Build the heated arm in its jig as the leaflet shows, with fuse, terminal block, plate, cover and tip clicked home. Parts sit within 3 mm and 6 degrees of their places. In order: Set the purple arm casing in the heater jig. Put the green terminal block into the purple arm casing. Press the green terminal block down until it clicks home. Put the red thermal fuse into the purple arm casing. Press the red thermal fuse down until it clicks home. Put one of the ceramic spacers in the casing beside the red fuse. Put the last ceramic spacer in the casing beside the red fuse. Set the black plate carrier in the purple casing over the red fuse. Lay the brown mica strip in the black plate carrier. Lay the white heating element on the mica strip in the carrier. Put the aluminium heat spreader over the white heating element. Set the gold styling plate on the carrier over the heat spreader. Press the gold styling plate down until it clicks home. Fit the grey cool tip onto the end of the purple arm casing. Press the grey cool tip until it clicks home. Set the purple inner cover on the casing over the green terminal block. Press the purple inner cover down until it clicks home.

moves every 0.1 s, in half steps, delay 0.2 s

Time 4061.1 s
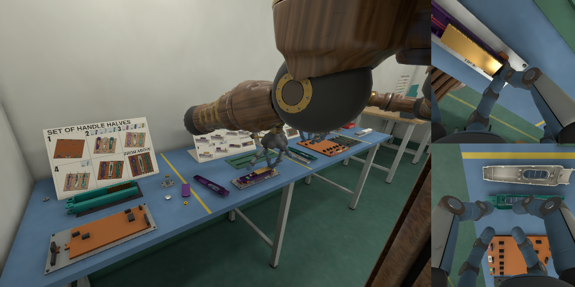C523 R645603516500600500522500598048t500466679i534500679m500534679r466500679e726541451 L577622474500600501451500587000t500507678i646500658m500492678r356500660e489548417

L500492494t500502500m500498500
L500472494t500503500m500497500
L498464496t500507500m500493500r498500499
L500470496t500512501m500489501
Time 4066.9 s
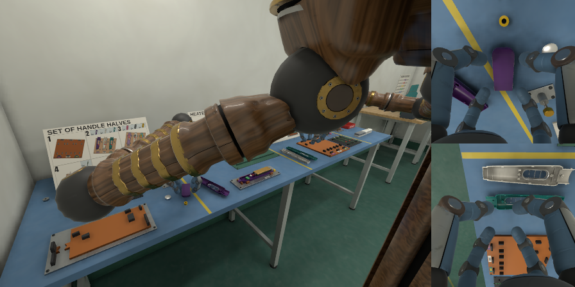C523 R645603516500600500522500598048t500466679i534500679m500534679r466500679e726541451 L472628432501600500440500420076t500548679i547500679m500453679r453500679e442563331

L500504498
hold
L502500498
hold
hold
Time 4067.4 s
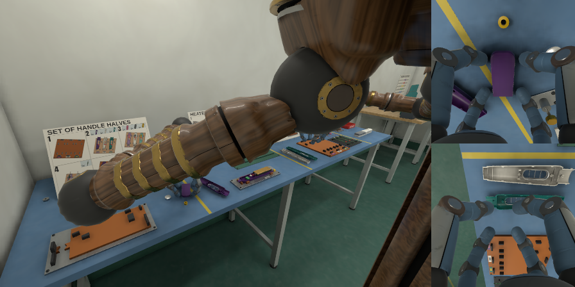C523 R645603516500600500522500598048t500466679i534500679m500534679r466500679e726541451 L472630431500600500440501420076t500548679i547500679m500453679r453500679e442564331

L500498498
Lt500495500i495500500m500505500r505500500
hold
Lt500495500i495500500m500505500
Lt500495500i495500500m500505500r505500500
Lt500495500i495500500m500505500r505500500
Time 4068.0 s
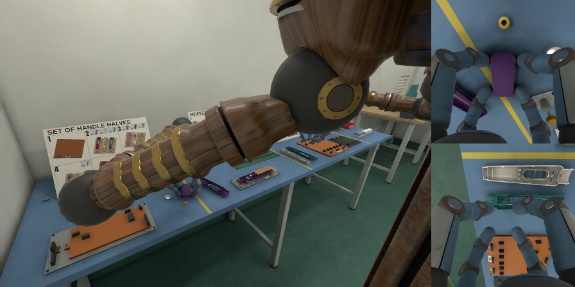C523 R645603516500600500522500598048t500466679i534500679m500534679r466500679e726541451 L472630431500600500440501420065t500542679i542500679m500458679r457500679e442564331

Lt500495500i495500500m500505500r505500500
Lt500498500i499500500m500505500r505500500
Li497500499m500503499r502500499
Lt500496498i492500497m500507497r506500497
Lt500494497i490500496m500509496r508499496
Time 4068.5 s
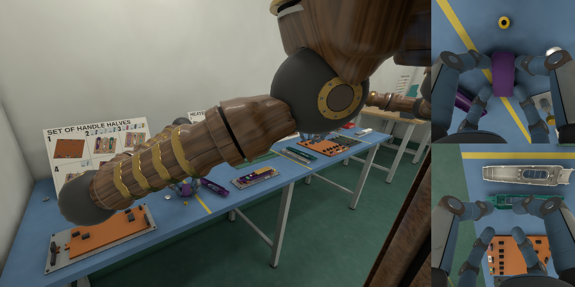C523 R645603516500600500522500598048t500466679i534500679m500534679r466500679e726541451 L472630431500600500440501420058t500539679i540500679m500461680r461500679e442564331

hold
Li493503498m498506498
Lm496505498
Li494505498
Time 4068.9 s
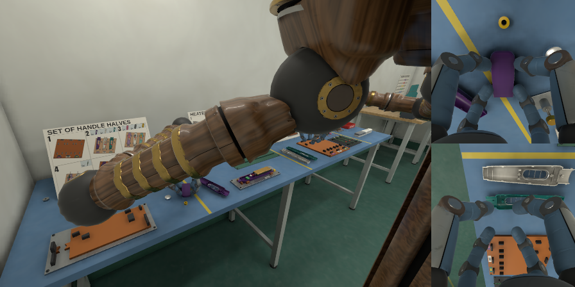C523 R645603516500600500522500598048t500466679i534500679m500534679r466500679e726541451 L472630431500600500440501420053t500537678i536498678m502465678r463501678e442564331

Lr506497498
L500494498
L500488498
L500474498i493506497m495504498r507497498
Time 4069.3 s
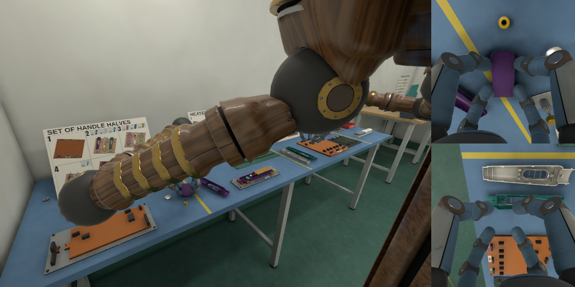C523 R645603516500600500522500598048t500466679i534500679m500534679r466500679e726541451 L472630431500600500440501420053t500537678i537498678m502465678r463501678e442564331

L500456498
L506448502500504500500
L520450504498508500500
L543458511498518500500e491474541
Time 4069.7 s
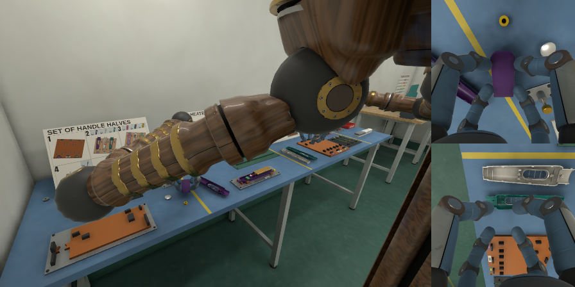C523 R645603516500600500522500598048t500466679i534500679m500534679r466500679e726541451 L473622432500600500439501421053t500537678i536499678m501465677r463501678e441561332

L568468519500532500500e496476554
L584478525500540500500i494506498m494504499r507496498e503484568
L595488528500544500500e508490576
L597494528500546500500e512492579
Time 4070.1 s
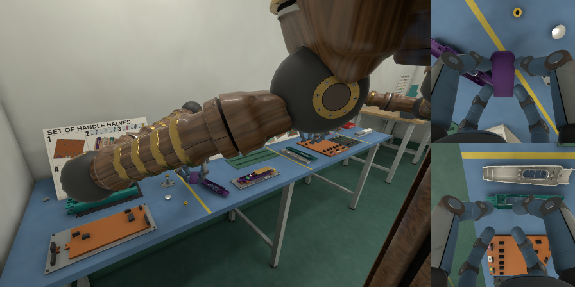C523 R645603516500600500522500598048t500466679i534500679m500534679r466500679e726541451 L486615436500600500423500436053t500537678i537499678m501464677r463501678e440556343

L599496528500546500500e517492581
L599498528500544498500r508495497e525494584
L599498528502544498500e529494582
L596500526502544498500e533492584
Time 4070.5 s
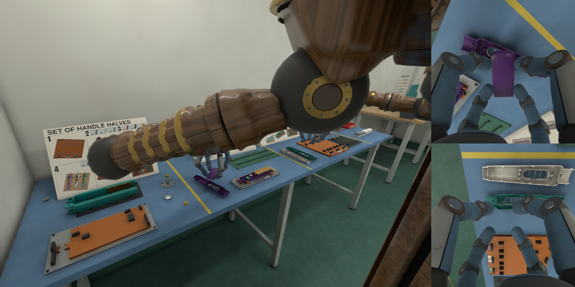C523 R645603516500600500522500598048t500466679i534500679m500534679r466500679e726541451 L508614442500600499406499466053t500537678i537499678m501464678r463501678e444554361

L596500526500546500500
L594502526500544500500
L590504525502542498500
L578508522502536498500
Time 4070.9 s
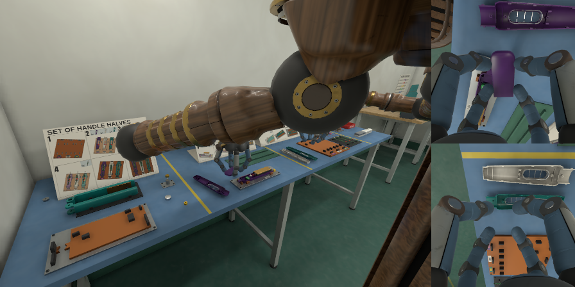C523 R645603516500600500522500598048t500466679i534500679m500534679r466500679e726541451 L532614449499600499400499504053t500537678i537499678m501464678r463501678e452552380

L559510515502528498500
L539514509502518498500
L516516503500508500500
L504512498500502500500
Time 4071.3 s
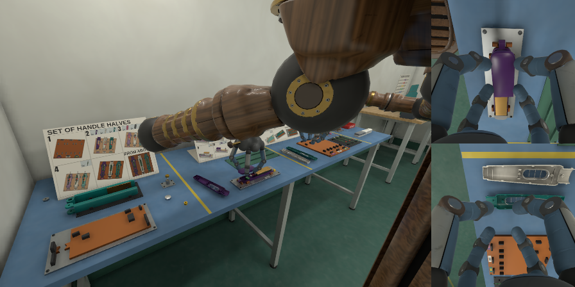C523 R645603516500600500522500598048t500466679i534500679m500534679r466500679e726541451 L544617453500600500403500522053t500537678i537499678m501464678r463501678e460552391

L498506498
L498500498502500498500
hold
hold
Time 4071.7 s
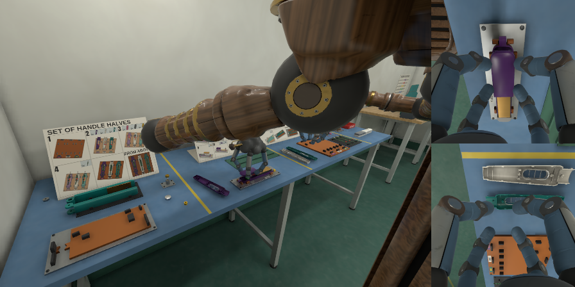C523 R645603516500600500522500598048t500466679i534500679m500534679r466500679e726541451 L544619453500600500403500523053t500537678i537499678m501464678r463501678e461553391

L500508498
L500518498
L498522496e502502500
L498522496e502502500
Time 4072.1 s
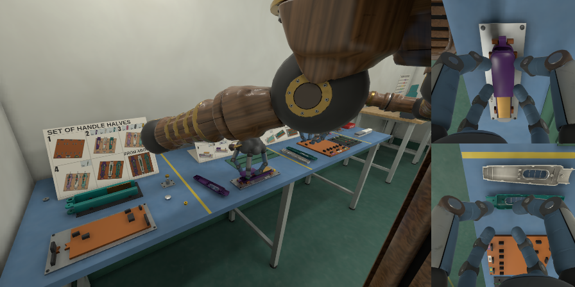C523 R645603516500600500522500598048t500466679i534500679m500534679r466500679e726541451 L544621453500600500403500523053t500537678i537499678m501464678r463501678e461554390

L498516496e504506500
L500510496
hold
L500500498
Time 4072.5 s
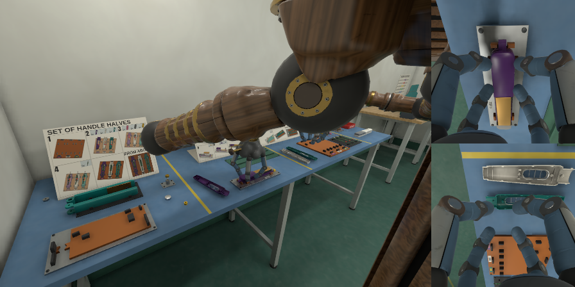C523 R645603516500600500522500598048t500466679i534500679m500534679r466500679e726541451 L544625453500600500403500523053t500537678i537499678m501464678r463501678e461555390

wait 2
Lt500496499i495504498m496504499r506496498
Lt500499500i498502500m499501500r502499500
Lt500501500i501500500m500499500r499500500
Lt500502500i501500500m500499500r499500500
Lt500502500i502501500m499498500r498499500
Lt500503500i502501500m499497500r497499500
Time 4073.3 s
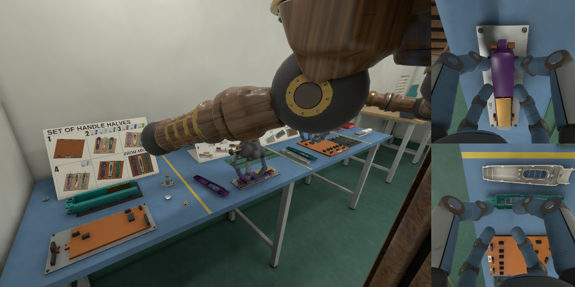C523 R645603516500600500522500598048t500466679i534500679m500534679r466500679e726541451 L544625453500600500403500523056t500538678i538498678m502463678r462502678e461555390

Li502501500
hold
Li502501500m499498500
L500490498t500501500i502501500m499498500r499499500
L500480498i502501500m499498500
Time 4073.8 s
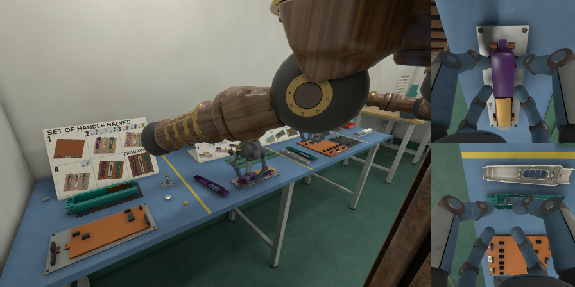C523 R645603516500600500522500598048t500466679i534500679m500534679r466500679e726541451 L544625453500600500403500523061t500541678i540499678m501460678r459501678e461555390

L500476498r499499500
L498476498m500498500
Lt500501501m500499501
hold
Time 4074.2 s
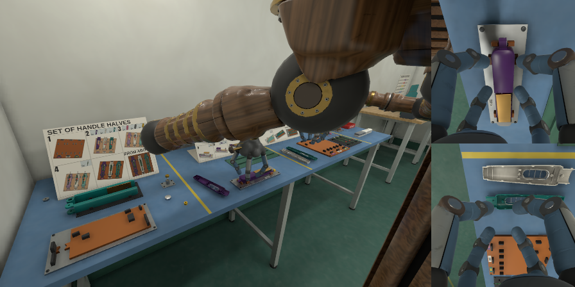C523 R645603516500600500522500598048t500466679i534500679m500534679r466500679e726541451 L544621453500600500403500523064t500542678i542500678m500458678r458500679e461553390

L500498496
hold
Lt500497500i498500501m500503500r502500501
Lt500491500i493500501m500509500r508500501
Lt500487500i488500500m500513500r512500500
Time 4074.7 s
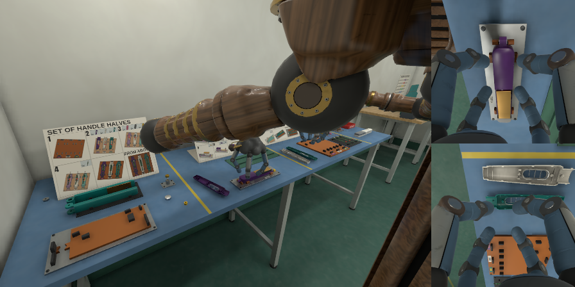C523 R645603516500600500522500598048t500466679i534500679m500534679r466500679e726541451 L544620453500600500403500523065t500542679i542500679m500458679r458500679e460553391

Lt500487500i487500500m500513500r513500500
Lt500487499i487500499m500513499r514500499
Lt500487499i487500499m500514499r513500499
Lt500496500i496500499m500504499r504500499
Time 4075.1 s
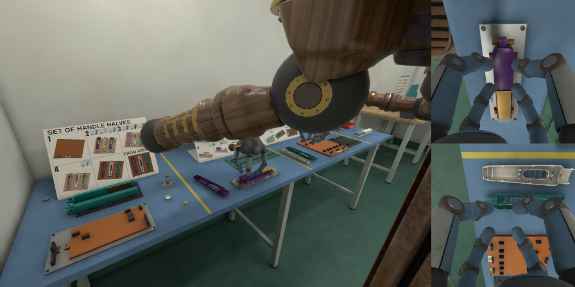C523 R645603516500600500522500598048t500466679i534500679m500534679r466500679e726541451 L544620453500600500403500523035t500526679i528500679m500472679r472500680e460553391

Lt500490495i484500492m500516492r516500492
Lt500498500i498500500m500502500r502500500
Lt500498501i499500502m500501502r501500502
Li502500504m500498504r498500504
